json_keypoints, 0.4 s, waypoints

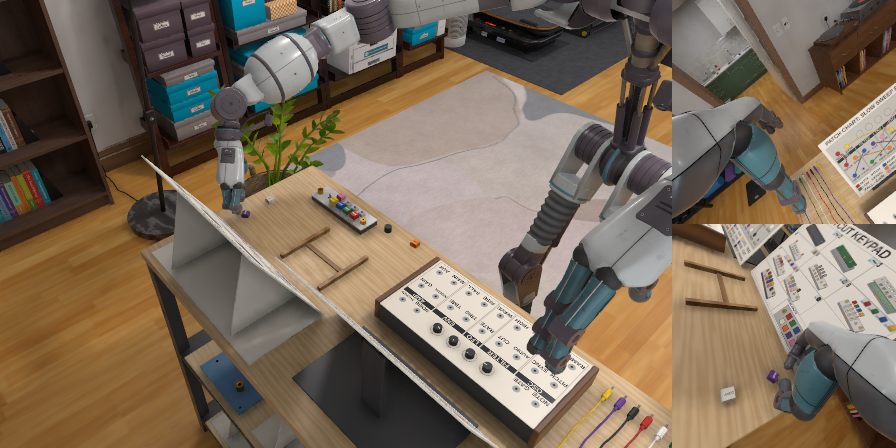R 835 -413 31, 0 0 -100, 57 82 0, 8, tips 24 38 133, 26 79 136, 9 54 93. L 771 488 483, 0 0 -100, -100 0 0, 119, tips 22 14 152, 30 -130 154, 6 -130 154. Base. Camera 1186 669 936, -38 -65 -66, -86 52 -1
{"right": {"points": [835.2, -412.6, 151.0, 827.2, -424.2, 31.0, 843.0, -401.3, 30.9], "thumb": [24.1, 38.3, 132.8], "index": [26.1, 78.7, 135.5], "middle": [8.9, 54.2, 92.6]}, "left": {"points": [770.8, 487.6, 603.4, 701.3, 487.6, 483.4, 840.3, 487.5, 483.5], "thumb": [21.5, 13.5, 151.9], "index": [29.9, -129.7, 153.6], "middle": [5.8, -130.2, 154.5]}, "base": [0.0, 0.0, 0.000]}

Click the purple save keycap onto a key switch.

{"right": {"points": [829.4, -403.0, 124.4, 821.3, -414.7, 4.4, 837.0, -391.7, 4.3], "thumb": [24.2, 38.2, 132.8], "index": [26.0, 79.4, 135.4], "middle": [8.9, 54.2, 92.8]}, "left": {"points": [770.7, 487.4, 602.9, 701.2, 487.4, 482.9, 840.2, 487.3, 482.9]}, "base": [-0.2, 0.0, 0.000]}
